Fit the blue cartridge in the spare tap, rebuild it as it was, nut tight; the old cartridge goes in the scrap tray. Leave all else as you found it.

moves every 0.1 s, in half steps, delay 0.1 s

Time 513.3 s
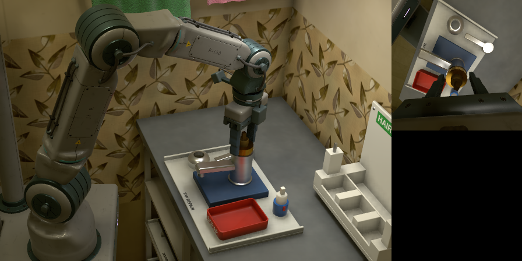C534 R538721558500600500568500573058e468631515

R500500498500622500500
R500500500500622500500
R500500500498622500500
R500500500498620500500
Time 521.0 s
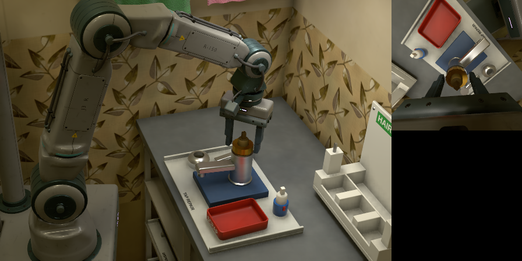C534 R538721558500600500410500544056e464631524

R500500500500500500490
R500500500500472500490
R500500500500424500490
R500500500502390500500
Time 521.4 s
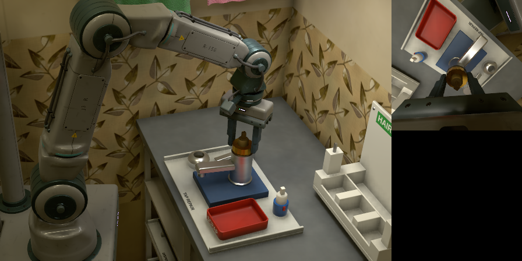C534 R538721558500600500409500542048e464631524

R500500500502380500500
R500500500502380500500
R500500500502378500500
R500500500502378500500
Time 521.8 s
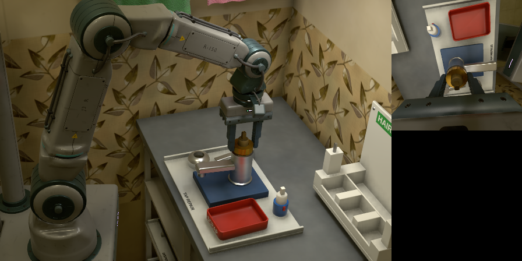C534 R538721558500600500408500461048e464631523

R500500500502378500500
R500500500502378500500
R500500500502378500500
R500500500502378502500
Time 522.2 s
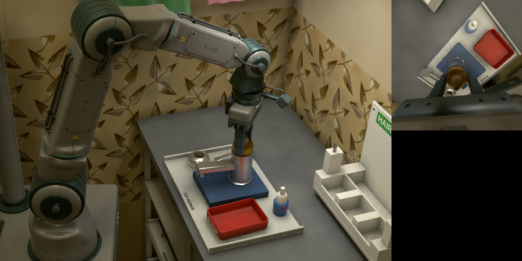C534 R538721558500600499474499403048e465631521

R500500500502380502500
R500500500502380502500
R500500500502378502500e509500484
R500500500502378502500
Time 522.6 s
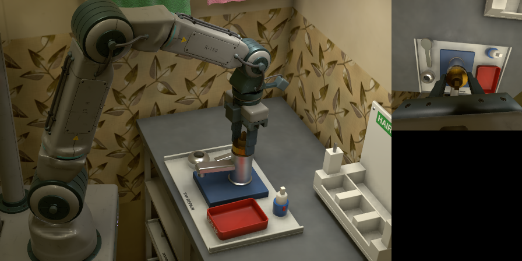C534 R538720558501600499558499419048e465631520

R500500500502378502500
R500500500502378502500
R500500500502378502500
R500500500500378502500
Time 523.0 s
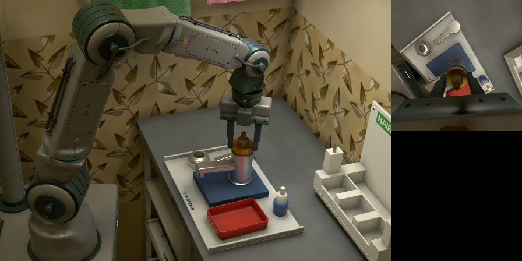C534 R539720558501600500600499495048e466631517

R498500500500378502500
R498500500500378502500
R498500500500378502500
R498500500500406502500
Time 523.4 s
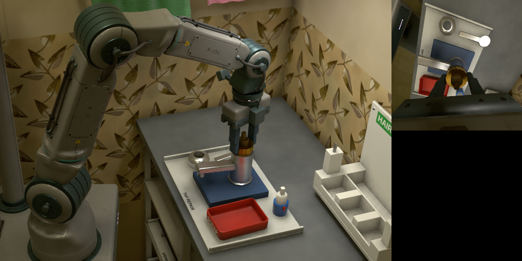C534 R539720558501600500566499575048e468631515

R498500500500454502500
hold
hold
R498500500500500500510
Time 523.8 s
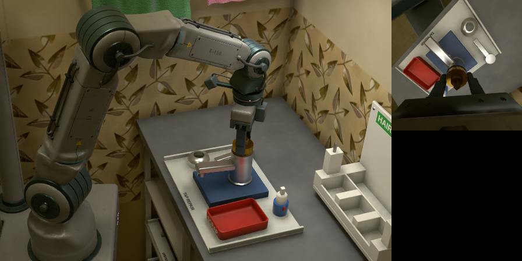C534 R539720558500600500528500596048e469631513

hold
hold
hold
R502500500500508502500
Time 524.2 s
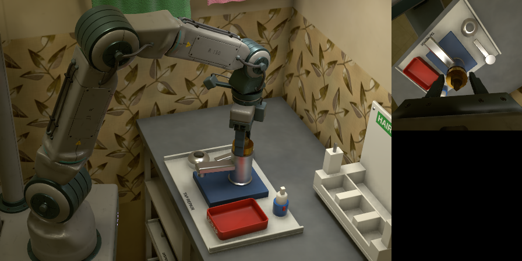C534 R538720558501600500528500596058e468631513

R502500500500550502500
R500500500498596500500
R498498500498616500500
R500498500498620500500
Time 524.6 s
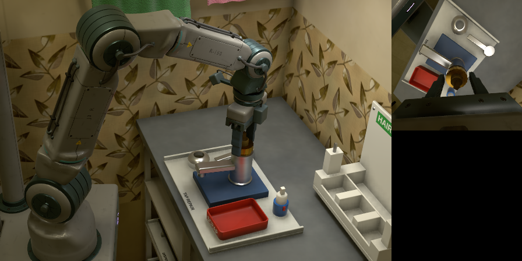C534 R539720558500600500560500580058e468631515

R502500500500622500500
R500502500500622500500
R498500500498622500500
R500500500498622500500
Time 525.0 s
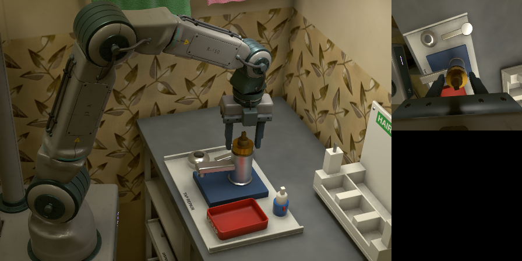C534 R539720558500600500600500504058e467631517

R500500500498622500500
R500500500500620500500
R500500500500620500500
R500500500500622500500
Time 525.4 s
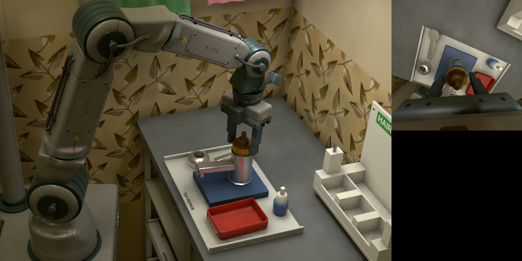C534 R539720558500600500565500424058e466631520

R500500500500622500500
R500500500498622500500
R500500500498622502500
R500500500500620500500
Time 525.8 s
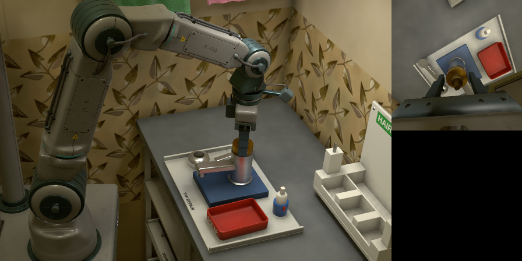C534 R538720558500600500493500400058e465630521

R500500498500620500500
R498498498500622500500
R500500500500622500500
R500500500498622500500e500500500
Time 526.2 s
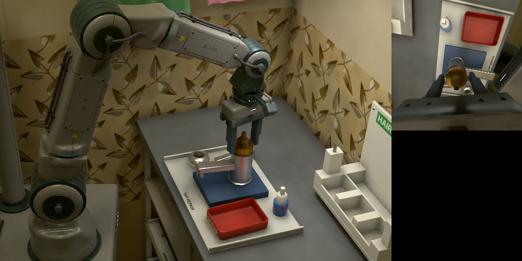C534 R538720558500600500412500453058e464630523

R500500500498622500500
R502500500500614500460
R500500500500572500460
R500498500500526500460
